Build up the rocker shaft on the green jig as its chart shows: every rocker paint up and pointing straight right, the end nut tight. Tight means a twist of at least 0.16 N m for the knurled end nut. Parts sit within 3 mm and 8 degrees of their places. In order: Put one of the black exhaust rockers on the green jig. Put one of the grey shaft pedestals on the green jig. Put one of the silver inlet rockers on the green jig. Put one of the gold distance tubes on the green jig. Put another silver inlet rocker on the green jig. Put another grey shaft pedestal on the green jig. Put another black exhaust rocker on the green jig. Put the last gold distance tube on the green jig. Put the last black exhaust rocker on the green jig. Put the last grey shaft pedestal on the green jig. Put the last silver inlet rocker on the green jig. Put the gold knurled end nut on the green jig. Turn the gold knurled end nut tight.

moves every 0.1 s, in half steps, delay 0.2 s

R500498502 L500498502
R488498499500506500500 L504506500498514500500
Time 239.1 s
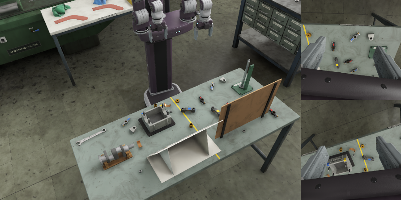C547 R500740615501600499595500532094e471648668 L575746624500600499595500531094e563651680

R468500494500516500500 L508518498494534498500
R439500487500530500500 L514532497488554499500
R411498480500544502500 L520542495484574499500
R391498481500552502500 L524548495482584501500
R383500484498558502500 L524550495482586505500
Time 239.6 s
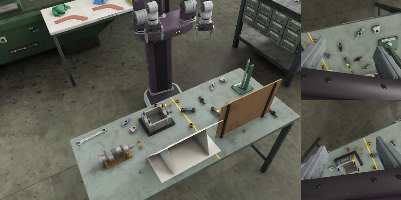C547 R490740613501600500599499516094e470647669 L577751623499600493600501501094e564651679

R379500492498560502500 L526548493482586509500
R376498502500562504500 L526548495485586511500
R377498514500562504500 L526550495485586511500
R379500526500560504500 L526550493487586513500
R382500540500560504500 L522544495491576514500
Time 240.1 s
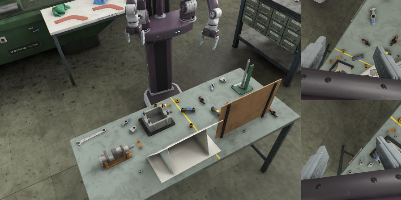C547 R458740610502600499592498462094e468647669 L584765621483597485569501428094e573657672

R386498552502560504500 L518536495493560512500
R393498563502560504500 L510522499496538506500
R398498575502560504500 L504508502498516502500
R404498581502558504500
R414498582502556504500
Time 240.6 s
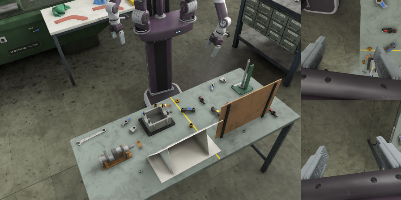C547 R428740622501600499558498419094e465648669 L589774619466594493521500402094e585667661

R432500572502546504500
R451500553502534504500
R472498531502520504500
R489498513502508502500
hold
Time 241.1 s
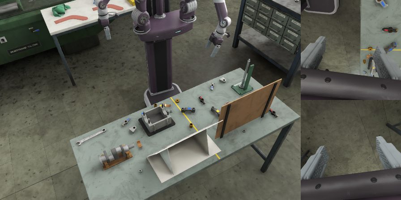C547 R410740638500600499522499402094e461648670 L589774619466594493521500402094e585668661

hold
hold
hold
R500498504
L500498504
hold
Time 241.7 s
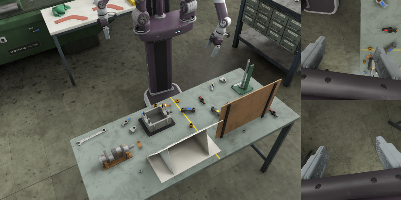C547 R408740640500600500518500402094e461648670 L589774619467594493521500402094e585668661

L500498502
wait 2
R500496502 L500496502
R500488502e498486498 L500488502e500488498
R500474502e496470498 L500474502e502474498
R500460502e496456498 L500458502e502458498
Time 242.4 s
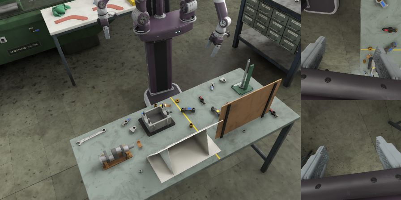C547 R409739640500600500518500402094e461648670 L589774619467594493521500402094e585667661

R500448502e500452500 L500448502e500450500
R500442502e504452502 L500442502e498448504
R500444502e504454502 L500444502e496452504
R500452502e500456500 L500452500e498456500
R500458502e498456498 L500458502e502458498
